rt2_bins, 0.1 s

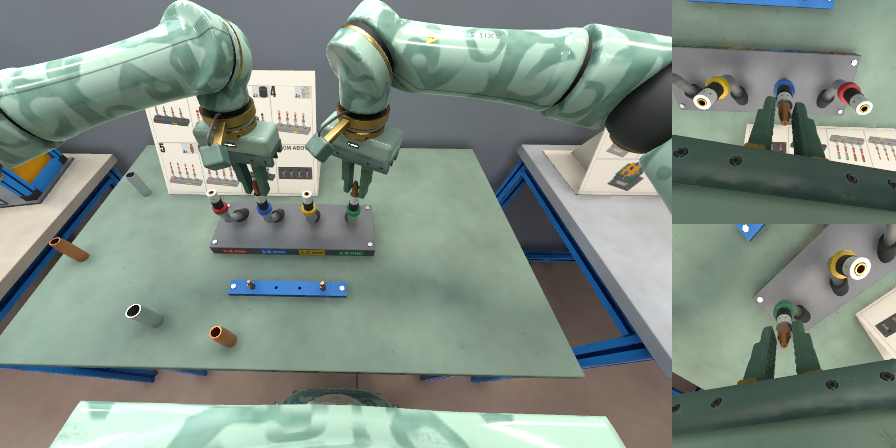R 475 -27 192, 1 0 -100, 46 89 0, 19. L 473 153 192, 0 1 -100, 18 98 1, 19. Base. Camera 162 2 508, 59 1 -81, 2 -100 0

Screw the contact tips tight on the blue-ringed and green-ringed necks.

0 128 128 128 128 128 173 210 128 128 128 128 128 172 209 128 128 128
